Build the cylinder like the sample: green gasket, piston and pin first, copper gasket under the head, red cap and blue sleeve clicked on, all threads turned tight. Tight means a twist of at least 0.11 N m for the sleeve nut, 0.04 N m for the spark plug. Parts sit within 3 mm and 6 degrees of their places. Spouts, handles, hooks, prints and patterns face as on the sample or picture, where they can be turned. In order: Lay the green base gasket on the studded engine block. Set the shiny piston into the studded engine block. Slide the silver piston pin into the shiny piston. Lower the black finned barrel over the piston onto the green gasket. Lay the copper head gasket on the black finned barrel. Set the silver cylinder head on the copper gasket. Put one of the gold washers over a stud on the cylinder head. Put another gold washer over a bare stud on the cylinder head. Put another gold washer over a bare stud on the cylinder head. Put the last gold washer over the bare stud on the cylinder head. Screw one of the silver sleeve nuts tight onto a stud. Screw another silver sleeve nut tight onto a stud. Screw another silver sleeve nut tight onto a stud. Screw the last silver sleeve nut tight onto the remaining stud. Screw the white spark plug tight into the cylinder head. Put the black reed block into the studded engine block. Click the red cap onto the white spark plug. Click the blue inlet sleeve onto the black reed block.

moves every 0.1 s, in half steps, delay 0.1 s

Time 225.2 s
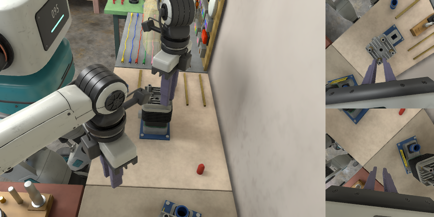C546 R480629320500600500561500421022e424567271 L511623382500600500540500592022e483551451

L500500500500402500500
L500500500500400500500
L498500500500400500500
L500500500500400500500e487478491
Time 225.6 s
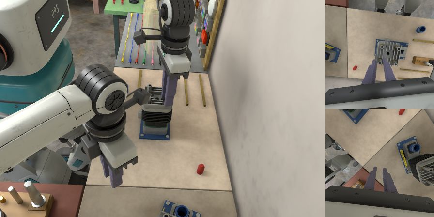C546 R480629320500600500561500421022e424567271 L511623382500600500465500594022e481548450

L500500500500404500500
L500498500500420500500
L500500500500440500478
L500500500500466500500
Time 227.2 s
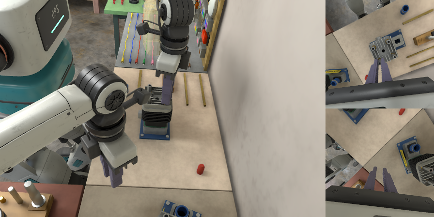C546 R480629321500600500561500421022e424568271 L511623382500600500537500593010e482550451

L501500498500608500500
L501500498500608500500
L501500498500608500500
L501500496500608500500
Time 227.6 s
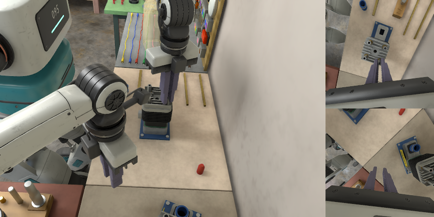C546 R480629321500600500561500421022e424568271 L511623382500600500593500536010e484554452

L501500496500608500500e502506500
L501500496500606500500
L499500496500606500500
L499500496500608500500
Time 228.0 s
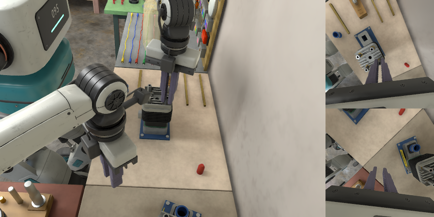C546 R480629321500600500561500421022e424567271 L511623382500600500590500456010e484556452

L499500496500608500500
L499500496500608500500
L497500497500608500500
L497500497500608500500
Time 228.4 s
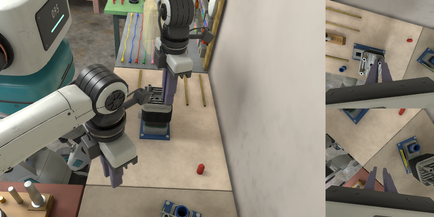C546 R480629320500600500561500421022e424567271 L512623382500600500528500404010e485559452

L498500499500608500500
L498500499502608500500
L498500499502604500500
L498500499500586500500
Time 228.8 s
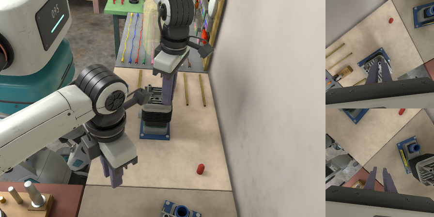C546 R480629320500600500561500421022e424567271 L512623382500600500448500414010e486561452

L498500500500564500512
L498500500500538500500
L498500500500516500500
hold
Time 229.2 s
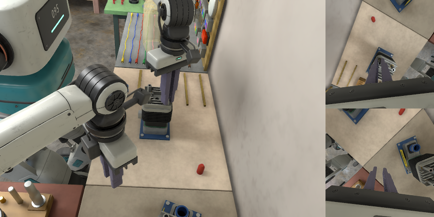C546 R480629320500600500561500421022e424567271 L511623382500600500418500443010e486562452

hold
hold
hold
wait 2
L500500500500456500500
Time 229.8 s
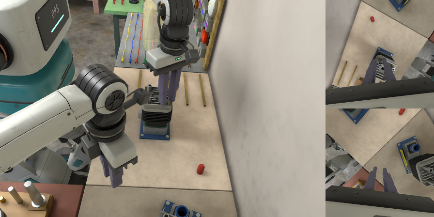C546 R480629320500600500561500421022e424567271 L511623382500600500418500443022e486562453

L500500500500414500500
L500500500500402500500
L500500500500400500500e497486497
L500500500500400500500
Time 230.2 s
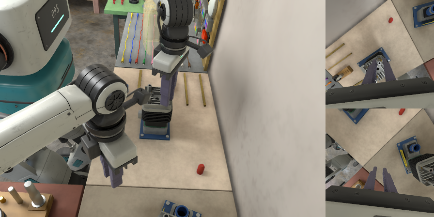C546 R480629320500600500561500421022e424567271 L511623382500600500465500406022e486561452

L500498500498400500500
L500500500498400500500
L500500500500402500500
L500500500500402500500
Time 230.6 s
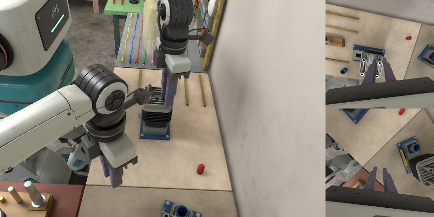C546 R480629320500600500561500421022e424567271 L511623382500600500541500409022e485559452

L500500500500400500500
L500500500498400500500
L500500500498400500500
L500500500500400500500
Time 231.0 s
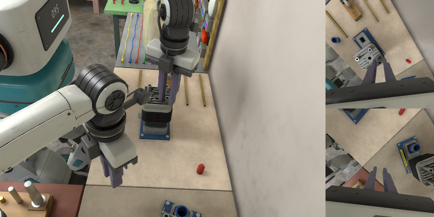C546 R480629320500600500561500421022e424567271 L511623382500600500593500462022e485557452

L500500500500400500500e495482495
L500500500500400500500
L500500500500402500500
L500500500500402500500
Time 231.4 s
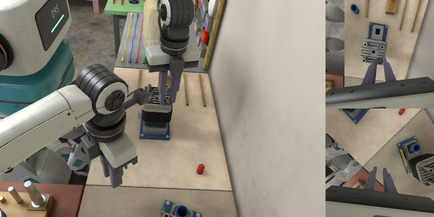C546 R480629320500600500561500421022e424568271 L511623382500600500593500538022e484554452

L500500500500400500500
L500500498500400500500
L500500500500400498500
L500500500500400498500
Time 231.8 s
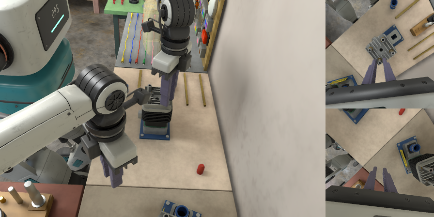C546 R480629320500600500561500421022e424568271 L511623382500600500540500591022e483552451

L500500502500400500500
L500500500498402500500
L500500500500402500500e490480494
L500500500500400500500
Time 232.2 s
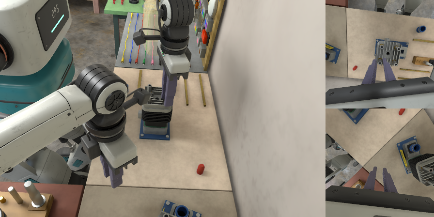C546 R480629320500600500561500421022e424568271 L511623382500600500466500594022e482548451

L500498498500402500500
L500500500500420500500
L500500500500440500478
L498500500500466500500
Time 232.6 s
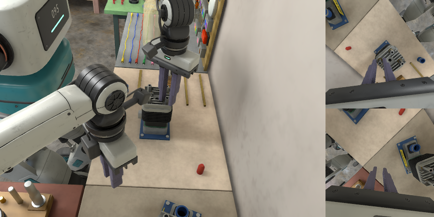C546 R480629320500600500561500421022e424567271 L511623382500600500415500552022e480545449

L500500500500488500500
hold
L500500500500510500500
L500500500500550500500
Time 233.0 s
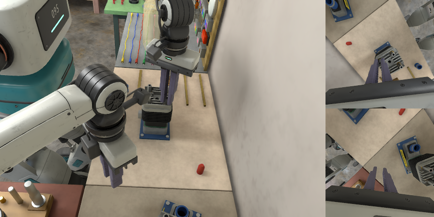C546 R480629320500600500561500421022e424567271 L511623382500600500410500544010e479544449

L500500500500588500500
L500500500500604500500
L502500500500608500500
L502500500500608500500
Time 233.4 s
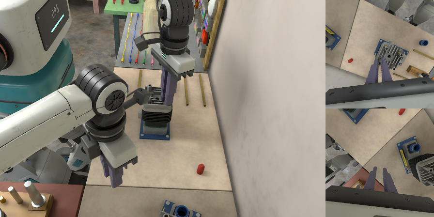C546 R480629320500600500561500421022e424567271 L511623382500600500456500590010e481547450

L502500500500606500500
L502500500500606500500
L501500498500608500500
L501500498500608500500
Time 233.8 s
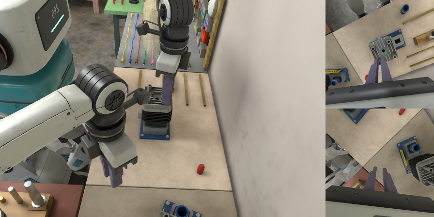C546 R480629320500600500561500421022e424567271 L511623382500600500537500593010e483551451

L501500498500606500500
L501500498500606500500
L501500498500608500500
L501500498500608500500e501506498
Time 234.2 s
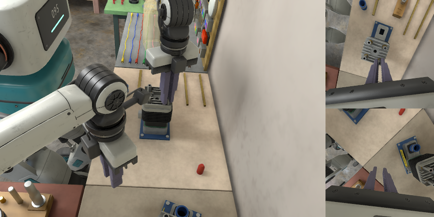C546 R480629321500600500561500421022e424567271 L511623382500600500593500536010e484554452

L501500496500608500500
L501500496500608500500
L499500496500608500500
L499500496500606500500
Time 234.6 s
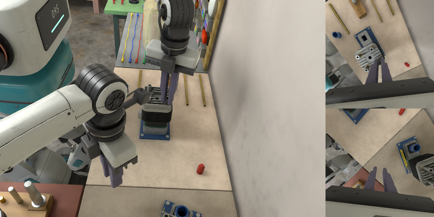C546 R480629321500600500561500421022e424568271 L511623382500600500589500455010e485556452

L499500496500606500500
L499500496500608500500
L500500498500608500500
L500500498500608500500
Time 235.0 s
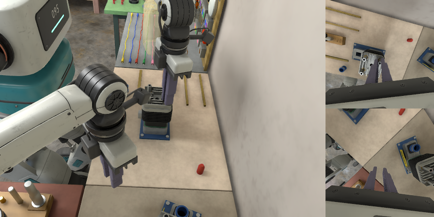C546 R480629320500600500561500421022e424568271 L512623382500600500527500404010e485559452

L498500499500608500500
L498500499500608500500
L498500499500604500500
L498500499500586500500
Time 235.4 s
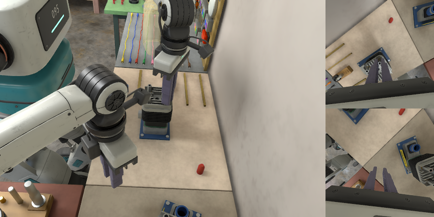C546 R480629320500600500561500421022e424568271 L511623382500600500448500415010e486561452

L500500500500564500512
L500500500500538500500
L500500500500516500500
hold
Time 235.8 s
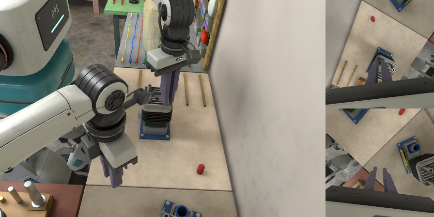C546 R480629320500600500561500421022e424568271 L511623382500600500417500444022e486562452

hold
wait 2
L500500500500456500500
L500500500500412500500
L500500500500398500500
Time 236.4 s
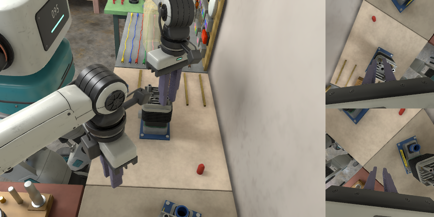C546 R480629320500600500561500421022e424568271 L511623382500600500426500433022e486562452

L500500500500398500500e496484501
L500500500500398500500
L500498500500398500500
L500500500500398500500
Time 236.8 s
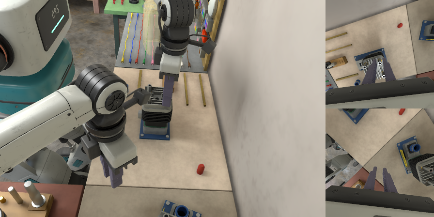C546 R480629320500600500561500421022e424568271 L511623382500600500495500400022e485560452

L500500500500398500500
L500500500500398500500
L500500500500398500500
L500500500500398500500
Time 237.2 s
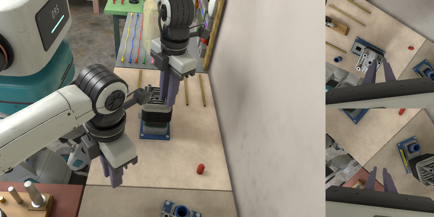C546 R480629320500600500561500421022e424568271 L511623382500600500567500426022e485558452

L500500500500398498500
L498500500500398498500
L500500500498398500500
L500500500498396500500
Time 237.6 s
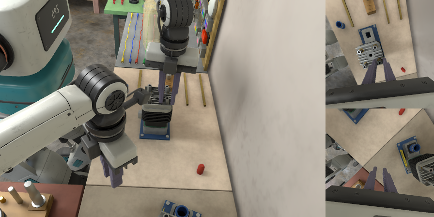C546 R480629320500600500561500421022e424568271 L511623382500600501600500496022e484556452

L500500500500396500500
L500500500500398500500e493480498
L500500500500398500500
L500500500500398500500
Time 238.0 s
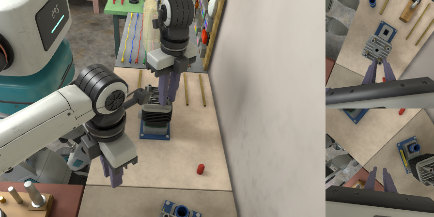C546 R480629320500600500561500421022e424568271 L511623382500600500573500568022e483553451

L500500498500402500500
L500500500500418500500
L500500500500438500478
L500500500500464500500
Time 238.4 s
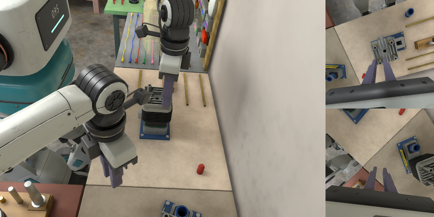C546 R480629320500600500561500421022e424568271 L511623382500600500509500600022e482550451

L500500500500486500500
L500500500500500500500
L500500498500512500500
L500500498500550500500
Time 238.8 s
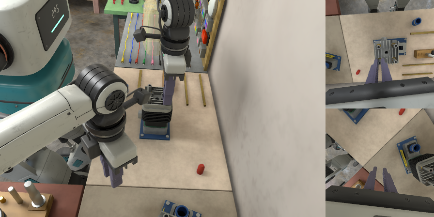C546 R480629321500600500561500421022e424568271 L511623382500600500493500600010e482549450

L500500498500588500500
L500500498500606500500
L500500498500610500500
L500498498500610500500
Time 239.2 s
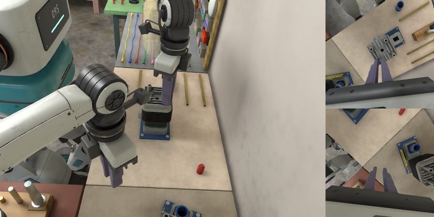C546 R480629320500600500561500421022e424568271 L511623382500600500547500588010e483552451

L500498498500608500500
L500498498500608500500
L500498498500610500500
L500498498500610500500
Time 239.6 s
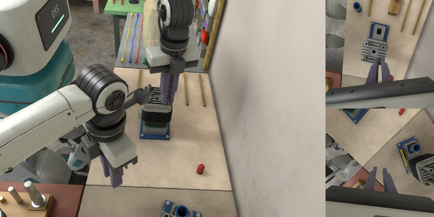C546 R480629320500600500561500421022e424568271 L511623382500600500597500525010e484555452

L500498498500610500500
L500498498500610500500
L500498500500610500500
L502498500500610500500
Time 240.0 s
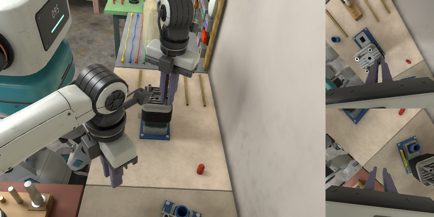C546 R480629320500600500561500421022e424568271 L511623382500600500584500446012e485558452

L502500500500606500500
L502500500500588500500
L502500500500564500500
L502500500500536498500
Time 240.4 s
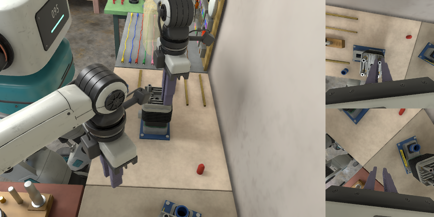C546 R480629320500600500561500421022e424568271 L511623382500600500523500403011e485560452

hold
L500500498500504500500
hold
hold
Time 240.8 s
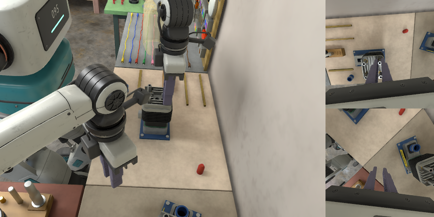C546 R480629320500600500561500421022e424568271 L511623382500600500508500400011e486561452

L500500498500534500500
L500500498500564500500
L500500498500562500500
L500500498500548500500
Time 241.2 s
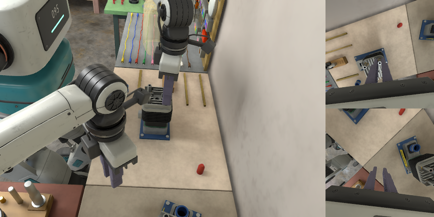C546 R480629321500600500561500421022e424568271 L511623382500600500479500402012e486561452

L500500498500528500500
hold
hold
L500500498500500500510
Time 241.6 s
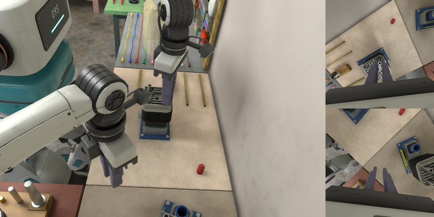C546 R480629320500600500561500421022e424568271 L511623382500600500462500407012e486562452

hold
hold
hold
L500496502
L499480506500496500500e497482505
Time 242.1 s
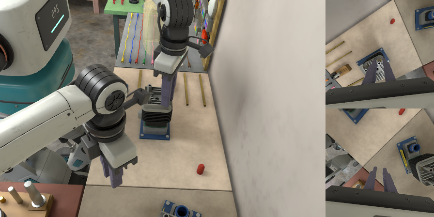C546 R480629320500600500561500421022e424568271 L511623382500600500462500407022e486562452

L499462515500492500500
L502458541500476500500
L506466566500460500508
L507480587500446502500
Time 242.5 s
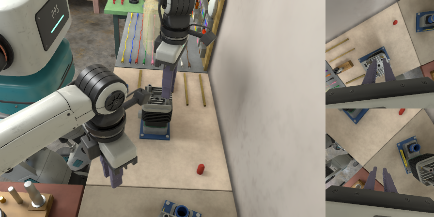C546 R480629320500600500561500421022e424568271 L512617386501600500471500404022e485557456

L506496599500438502500
L507510603500436500500
L507518603500438500500
L506526601500438502500
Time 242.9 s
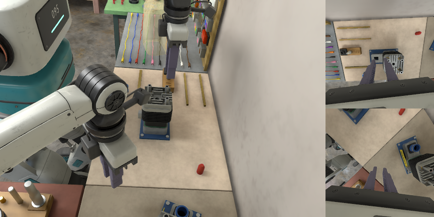C546 R480629320500600500561500421022e424568271 L513615407501600500516500401030e485556477

L506530599500438502500e477508584
L507536597500440502500e474510578
L506540593500442500500
L505548587502446500500
